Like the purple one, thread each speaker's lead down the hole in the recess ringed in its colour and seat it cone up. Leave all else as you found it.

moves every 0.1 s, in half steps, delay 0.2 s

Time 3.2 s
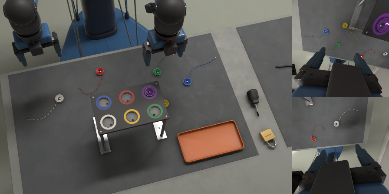C566 R428745389500600500405500468094e418710465 L519741388500600500405500468094e519699467

hold
R507504502497500499500
R518514504493500498460
R537528509486500496460
R557542513481502494460
R571554517476502491460
R575558517472502490470
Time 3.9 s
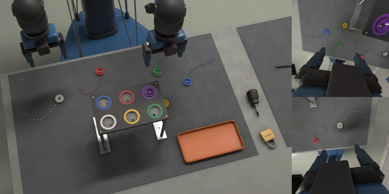C566 R436751391503600491405500468076e418711472 L519741388500600500405500468094e519699467

R575558517471500489500
R575558517471500489500
R575560517472502490500
R573558516473502490500
R563548513478500490500
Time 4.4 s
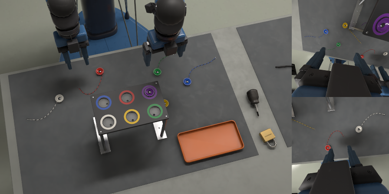C566 R454765395510594468405499470046e413710484 L519741389500600500405500468094e519699467

R550536511481500494500
R532524508488500496500
R515512506494500496500
hold
R500500500
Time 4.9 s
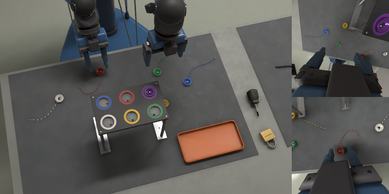C566 R468776398515587452404500471046e409710486 L519741388500600500405500468094e519699467

hold
hold
R502500499500500500492
R503504497
R502510493
R501516491
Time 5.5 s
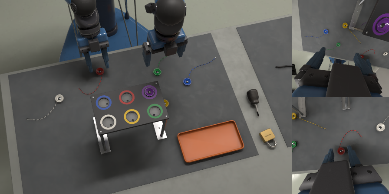C566 R468776397515587452404500471046e409710486 L519741388500600500405500468094e519699467

R504520492
R503518495
R501512497
R500508500
hold
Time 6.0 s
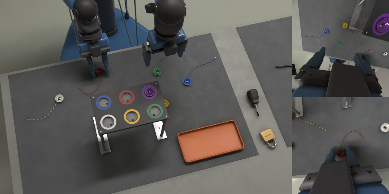C566 R469781396515587452404500471038e411710484 L519741388500600500405500468094e519699467

hold
R498498501500500500462
hold
hold
hold
hold
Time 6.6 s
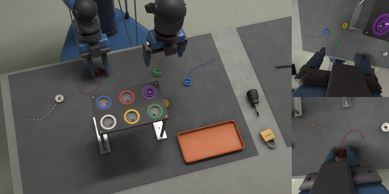C566 R469781396515587452404500471028e411710484 L519741388500600500405500468094e519699467

hold
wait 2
R497486497 L497496499497502499500
R491468492500502500500 L492494496493502498500
R484440484500506500500 L487492494486504496500
R477418476498508501500 L482490491481506494500
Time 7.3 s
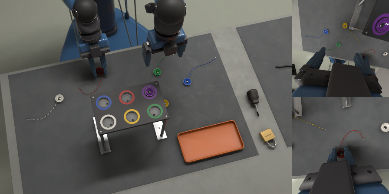C566 R468780395515587452404500471026e411710484 L519741388500600499405500468094e519699467

R476404472498510501500 L478488490479508492500
R476400472500510500500 L477488489477508493500
R479398469500510500500 L479488486477508493500
R485398467498510501500 L479488486477508495470
R492398469499512503500 L479486486475508495500
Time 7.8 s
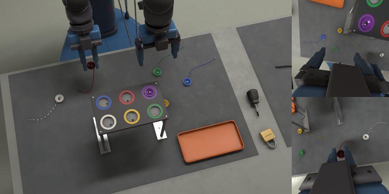C566 R463758389512586451403501478026e412710485 L514738386505598482403500474094e516702473

R500396468499512503500 L479488488475508494500
R510396467500510500500 L477488489475508494500
R518398467500510500500 L477486487473508496500
R525402467498512501500 L479488486473508496500
R531404467498512501500 L478488484473508496500
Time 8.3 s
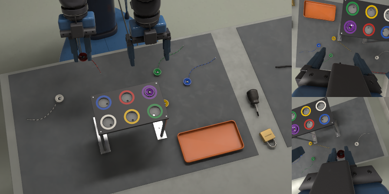C566 R461730381507586449401500487027e419711473 L508734382508591459402500481084e514705481

R538406462498512501500 L475486483473510496500
R543410457500512500500 L477486480472510497500
R549424450500512500500 L475486475470508497500
R557440443500514500500 L473486469468508498500
R560468438502514499500 L473486463470510497500
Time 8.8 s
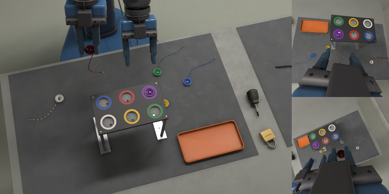C566 R471701369500585448400500500027e439703447 L501731377506575435400500490064e514708491

R560496440502512499500 L475488458472508499500
R553514449501512497500 L481490456477506499500
R543518463501510497500 L484492459480504498500
R530516477 L487492468485504501500
R519512487500502500500 L491494480492502501500
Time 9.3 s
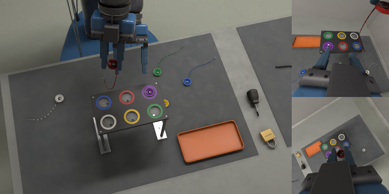C566 R487697354494586450401500513027e451692434 L495727366502557418400500497064e513708490

R509508495 L497498491496500499500
R504502499 L499498496
R500500500
hold
hold
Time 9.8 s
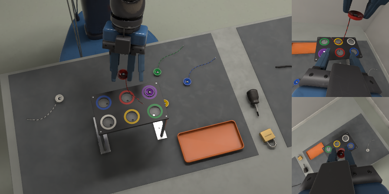C566 R491700351493587450401500514027e452691433 L493727361502551414400500498064e512707488

hold
hold
hold
hold
hold
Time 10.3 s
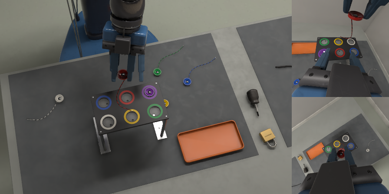C566 R490700351493587450401500514027e452691433 L493727361502552414400500498064e512707488

hold
hold
hold
hold
hold
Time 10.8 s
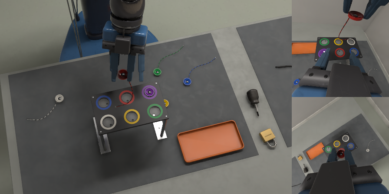C566 R490700351493587450401500514027e452691433 L493727361502552414400500498064e512707488

hold
hold
hold
hold
hold
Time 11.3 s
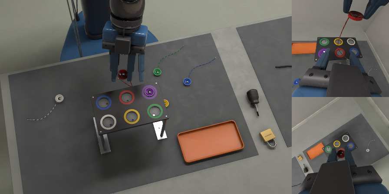C566 R490700351493587450401500514027e452691433 L493727361502552414400500498064e512707488

hold
hold
hold
hold
hold
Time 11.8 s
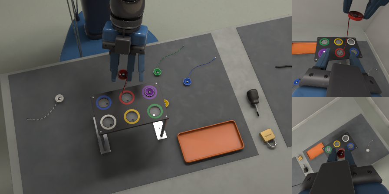C566 R490700351493587450401500514027e452691433 L493727361502552414400500498064e512707488

hold
hold
hold
hold
hold
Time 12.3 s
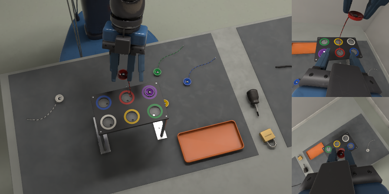C566 R490700351493587450401500514027e452691433 L493727361502552414400500498064e512707488

hold
hold
hold
hold
hold
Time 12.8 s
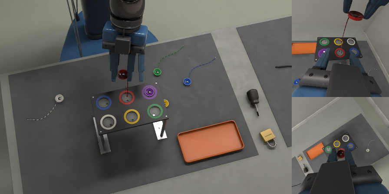C566 R490700351493587450401500514027e452691433 L493727361502552414400500498064e512707488

hold
hold
hold
hold
hold
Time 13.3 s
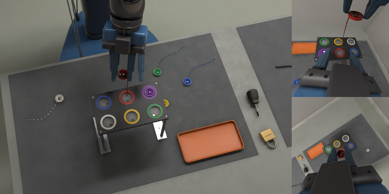C566 R490700351493587450401500514027e452691433 L493727361502552414400500498064e512707488

hold
hold
hold
L498508494496500499486
L497516484492500501466
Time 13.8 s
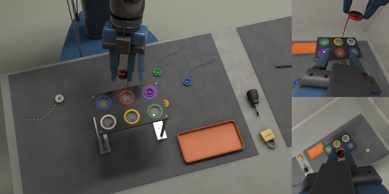C566 R490700351493587450401500514027e452691433 L493727361502552414400500498064e512707488

L495520472490500501500
L494522464489500499500
L496516470491500499500
L499506477
hold
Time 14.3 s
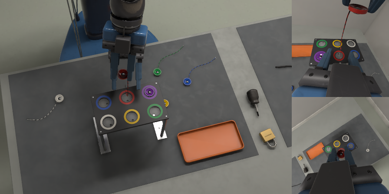C566 R490700351493587450401500514027e452691433 L492732355502545411400500498041e511706484

hold
L501498502
L500498500500500500470
hold
hold
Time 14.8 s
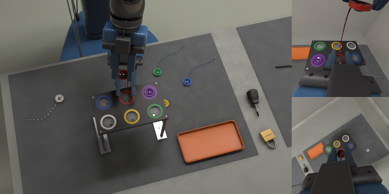C566 R490700351493587450401500514027e452691433 L492732353502544410400500498030e511706483

hold
hold
hold
hold
hold
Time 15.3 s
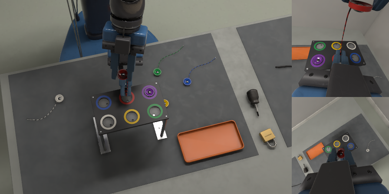C566 R490700351493587450401500514027e452691433 L492732353502544410400500498001e511706483

R500498500
R500492500 L503496497
R500484500 L506494494
R500486500 L506494494
R500492500 L503498497
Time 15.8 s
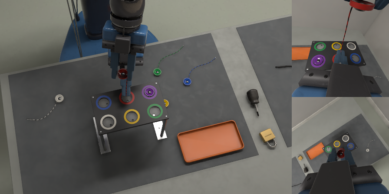C566 R490698351493587450401500514027e453690432 L493731352502544410400500498001e511705482

hold
L500500500
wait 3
R500496500
hold
R501496502
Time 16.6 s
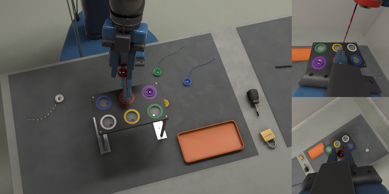C566 R490697351493587450401500514027e453690432 L493731351502544410400500498001e511705482

R501496502 L500500500500500500515
hold
R498496501
hold
hold
hold
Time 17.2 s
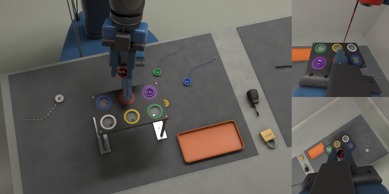C566 R490697351493587450401500514027e453690432 L493731351502543410400500498001e511705482

hold
hold
L499498503500500500540
L498498513500500500540
L498496526503500501534
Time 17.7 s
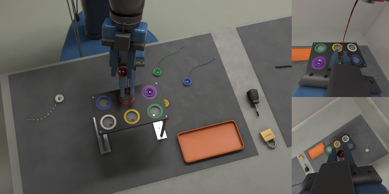C566 R490696351493587450401500514027e453690432 L493731351502544410400500498030e511705482

L499488536506500500500
L500484540508500499500
L500482532509500501500
L500486519509500501500
L499490509506500500500
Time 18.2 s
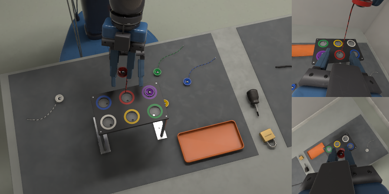C566 R490696351493587450401500514027e453690432 L493728359502548412400500498064e512707487

hold
L500498500
hold
hold
hold
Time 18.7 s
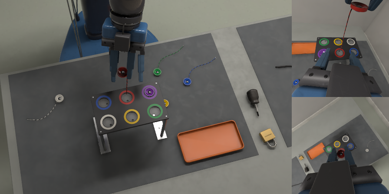C566 R490697351493587450401500514027e453690432 L493727361502551414400500498064e512707488

hold
hold
hold
hold
R500500506500496500500 L500498506500500500512
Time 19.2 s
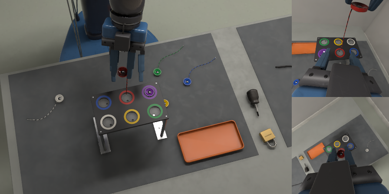C566 R490696351493587450401500514027e453690432 L493727361502551414400500498064e512707488

R501500515500490500500 L499498517
R502498527500480500500 L499500528
R501496535500470500500 L498500539
R500498538500468500500 L499498540
R499498536500470500500 L500498538
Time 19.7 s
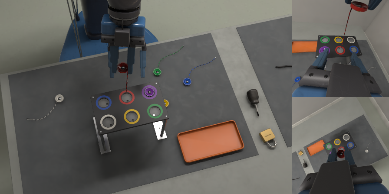C566 R491696356500587450400500499027e450693435 L493727367502551414400500498076e513709493

R501500527500476500500 L499500528
R502502518500484500500 L500500519
R501500508500492500500 L501500508
R501500504 L499500503
hold
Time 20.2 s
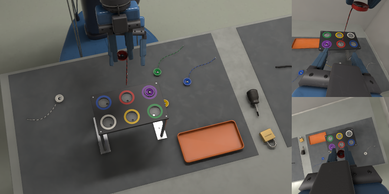C566 R491696362510586450402500480027e447697439 L493726374502551414400500498076e515710500

hold
L501500502
hold
hold
hold
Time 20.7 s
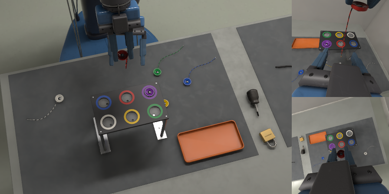C566 R491696363510586451402500480027e447697439 L493727374502551414400500498076e515710500

hold
hold
hold
hold
hold
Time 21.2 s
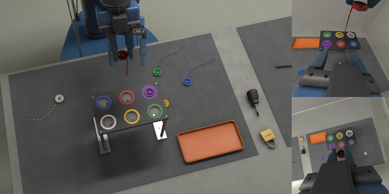C566 R491696363510586451402500480027e447697439 L493727374502551414400500498076e515710500

hold
hold
hold
R501500504
R502500506
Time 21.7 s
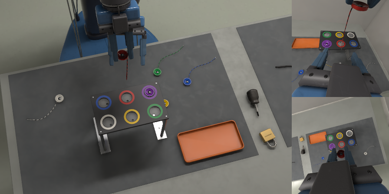C566 R491696363510586451402500480027e447697439 L493727374502551414400500498076e515710500

R502498506
R501498504
hold
hold
hold
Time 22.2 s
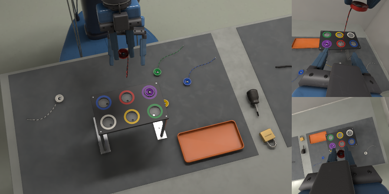C566 R491696364510586451402500480027e447697440 L493727374502551414400500498076e515710500

hold
hold
hold
L499498496504498501474
L499498490511496501460
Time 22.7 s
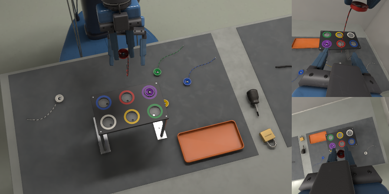C566 R491696364510586451402500480027e447697440 L493727374502551414400500498076e515710500

R500500500 L498498482515494499460
L498500475517494501460
L498498475513496500460
L501498483506498500473
hold
